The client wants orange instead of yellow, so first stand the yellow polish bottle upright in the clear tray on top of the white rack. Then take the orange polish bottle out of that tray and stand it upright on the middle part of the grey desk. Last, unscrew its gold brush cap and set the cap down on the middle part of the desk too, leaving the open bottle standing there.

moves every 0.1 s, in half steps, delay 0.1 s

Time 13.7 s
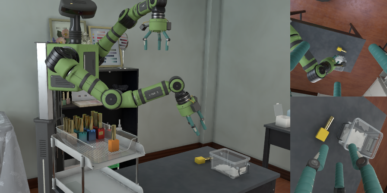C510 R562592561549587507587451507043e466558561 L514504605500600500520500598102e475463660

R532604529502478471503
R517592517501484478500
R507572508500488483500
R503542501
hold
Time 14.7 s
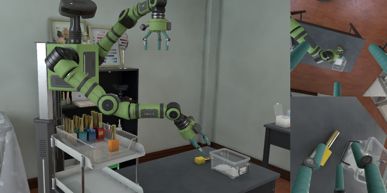C510 R567613566562577516574436518050e462564563 L514504605500600500520500598102e475463661

R501548502
R501544502
R501538502
R501524502
R500512500
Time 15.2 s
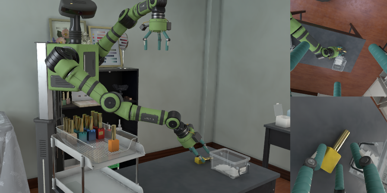C510 R567623566562576517574435519048e464561564 L514504605500600500520500598102e475463661

hold
R500498500500500500482
R500500500
hold
hold
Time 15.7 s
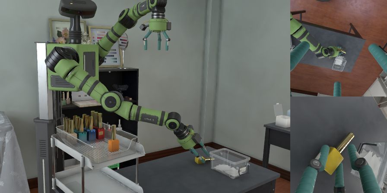C510 R567624566562576517574436520036e465561565 L514504605500600500520500598102e475463660

hold
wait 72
R487486494
R473476491500504500500
R456472484500514500500
R443482485500528500500
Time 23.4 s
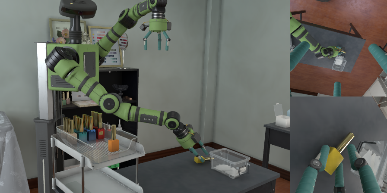C510 R566622565562577516574436519036e462564564 L514505605500600500520500598102e475463660

R433490480500538500500
R430496477500544500500
R430498477502546499500
R433500475500546500500
R435500475500546500500
